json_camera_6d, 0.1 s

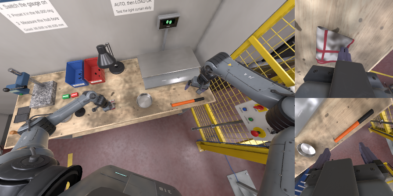R 329 -60 705, 0 36 93, 96 26 -10, 94. L -348 96 913, 0 36 93, 39 86 -33, 1. Base. Camera 903, 0 -36 -93
{"right": {"position": [0.329, -0.060, 0.705], "rotation": [0.275, -0.896, 0.349, 0.961, 0.257, -0.100], "gripper": 0.094}, "left": {"position": [-0.348, 0.096, 0.913], "rotation": [0.921, -0.364, 0.141, 0.390, 0.859, -0.332], "gripper": 0.001}, "base": [0.000, 0.000, 0.000]}

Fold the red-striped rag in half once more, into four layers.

{"right": {"position": [0.330, -0.060, 0.705], "rotation": [0.275, -0.896, 0.349, 0.961, 0.256, -0.100], "gripper": 0.094}, "left": {"position": [-0.349, 0.098, 0.916], "rotation": [0.922, -0.362, 0.140, 0.388, 0.860, -0.332], "gripper": 0.000}, "base": [0.000, 0.000, 0.000]}
